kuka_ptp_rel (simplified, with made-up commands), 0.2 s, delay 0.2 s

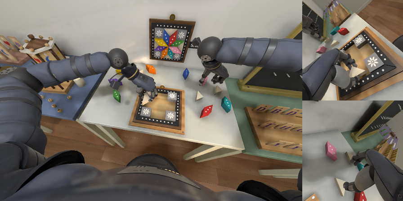R joints 106 35 -109 105 73 -103 132, 537 -219 103, 0 1 -100, 41 -91 -1, 59, tips 15 10 125, 24 83 126, 7 83 126, -10 40 66, -22 39 59. L joints 77 47 -81 115 99 -61 -29, 425 76 62, 0 1 -100, 4 100 1, 23, tips 15 -26 124, 24 -63 125, 7 -64 125, -11 -42 56, -22 -42 51. Torso joints 592. Base. Camera 121 11 492, 56 8 -83, 14 -99 0

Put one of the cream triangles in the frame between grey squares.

R: PTP_REL {A1 -0.45, A2 0.09, A3 -0.84, A4 -4.68, A5 2.03, A6 -1.64, A7 3.04}
R: GRIP(59.0)
L: PTP_REL {A1 0.04, A2 -0.09, A3 -0.01, A4 -0.02, A5 -0.03, A6 -0.03, A7 0.09}
L: GRIP(8.3)
